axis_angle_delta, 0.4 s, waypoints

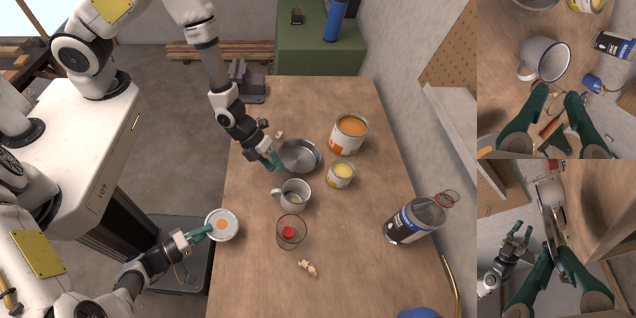R 344 -104 68, 77 62 -12, -9 -7 -99, 2. L 520 60 157, 63 -33 -71, 63 -33 71, 20. Camera 483 -313 709, -10 58 -81, 99 9 -5

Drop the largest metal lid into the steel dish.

right position: 1.8 2.2 5.0; rotation: -0.65 0.76 0.01 7.1; gripper: 0.0
left position: -2.6 5.8 1.0; rotation: -0.81 -0.58 0.03 0.5; gripper: 6.0
